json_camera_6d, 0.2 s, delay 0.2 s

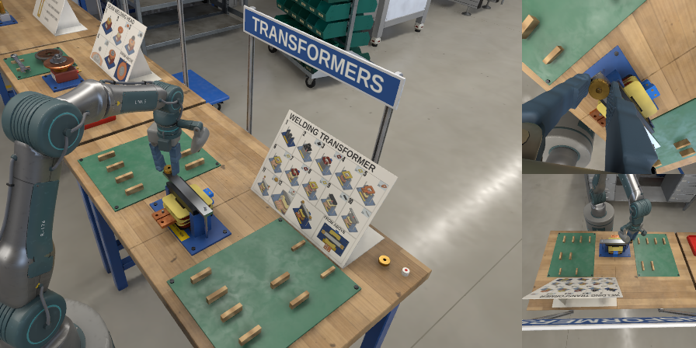R -266 -14 1254, -4 77 64, 97 20 -17, 31. Base. Camera 929, 4 -77 -63
{"arm": {"position": [-0.266, -0.014, 1.254], "rotation": [0.259, -0.606, 0.752, 0.965, 0.196, -0.174], "gripper": 0.031}, "base": [0.000, 0.000, 0.000]}

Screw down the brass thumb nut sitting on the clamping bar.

{"arm": {"position": [-0.263, -0.017, 1.259], "rotation": [-0.095, -0.635, 0.767, 0.994, -0.026, 0.102], "gripper": 0.046}, "base": [0.000, 0.000, 0.000]}
